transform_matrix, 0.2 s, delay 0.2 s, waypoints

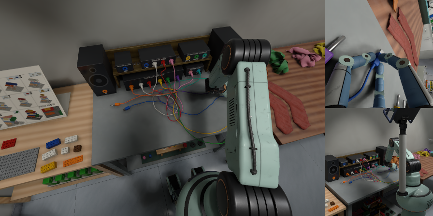R 452 -411 18, 1 -84 -54, -87 -27 41, 12, tips 0 -16 145, 7 4 147, -14 10 146. Base. Head -15 58. Camera 40 192 714, 51 -14 -85, -26 -97 0
matrix: 0.490 -0.872 0.010 0.452 -0.467 -0.272 -0.841 -0.411 0.736 0.407 -0.540 0.018; gripper: 0.012; thumb: 0.000 -0.016 0.145; index: 0.007 0.004 0.147; middle: -0.014 0.010 0.146
base: 0.000 0.000 0.000
head: -0.262 1.013

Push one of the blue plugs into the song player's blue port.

matrix: 0.531 -0.842 0.089 0.461 -0.424 -0.355 -0.833 -0.377 0.733 0.405 -0.546 0.050; gripper: 0.000; thumb: 0.000 -0.012 0.144; index: 0.002 0.001 0.143; middle: -0.010 0.006 0.143
head: -0.260 1.011
